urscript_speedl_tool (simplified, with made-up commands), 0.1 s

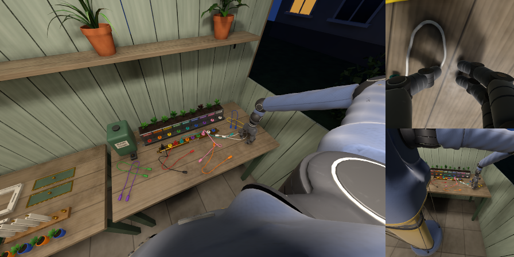R 436 873 650, 0 100 1, 65 1 -76, 27, tips 0 -27 177, 15 23 178, -15 23 178. Base. Camera 1736, 0 75 66, 100 0 0

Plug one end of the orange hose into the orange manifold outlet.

speedl(in_tool([0.102, 0.124, 0.001, 0.00, 0.00, 0.00]), a=5)
rq_move(213)
set_thumb([0.000, 0.000, 0.000])
set_index([0.000, 0.000, 0.000])
set_middle([0.000, 0.000, 0.000])
set_base([0.000, 0.000, 0.00])
